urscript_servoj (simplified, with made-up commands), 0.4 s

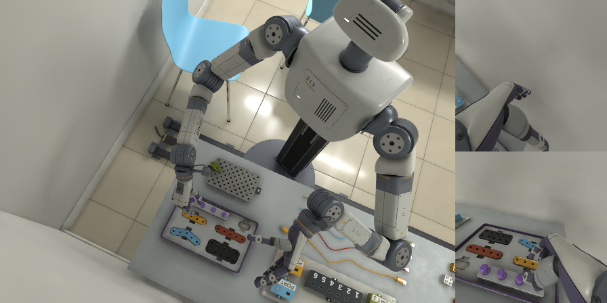R joints 30 28 -46 87 56 -47 20, 559 -48 77, -17 46 -87, 94 35 1, 15, tips 15 26 124, 16 69 125, 6 43 74, -10 40 65, -21 39 60. L joints 35 45 -28 136 13 -87 149, 568 214 440, 82 -53 -19, -45 -82 35, 96, tips 15 12 123, 21 -106 124, 4 -106 125, -13 -107 122, -28 -104 102. Torso joints 809. Base. Camera 696 161 1312, -28 -23 -93, -76 65 7
right: servoj([0.5262, 0.4889, -0.8051, 1.5101, 0.9854, -0.8122, 0.3524])
right: rq_move(215)
right: set_thumb([0.015, 0.026, 0.124])
right: set_index([0.016, 0.069, 0.125])
right: set_middle([0.006, 0.043, 0.074])
right: set_ring([-0.010, 0.040, 0.065])
right: set_little([-0.021, 0.039, 0.060])
left: servoj([0.6144, 0.7839, -0.4801, 2.3726, 0.2243, -1.5168, 2.6082])
left: rq_move(0)
left: set_thumb([0.015, 0.012, 0.123])
left: set_index([0.021, -0.106, 0.124])
left: set_middle([0.004, -0.106, 0.125])
left: set_ring([-0.013, -0.107, 0.122])
left: set_little([-0.028, -0.104, 0.102])
set_torso([0.809])
set_base([0.000, 0.000, 0.0000])

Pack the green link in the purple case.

right: servoj([0.2550, 0.7130, -0.7034, 1.9401, 0.7334, -0.8251, 0.7234])
right: rq_move(201)
right: set_thumb([0.015, 0.022, 0.125])
right: set_index([0.016, 0.072, 0.125])
left: servoj([0.6143, 0.7835, -0.4807, 2.3722, 0.2232, -1.5174, 2.6084])
set_base([0.000, 0.000, -0.0002])
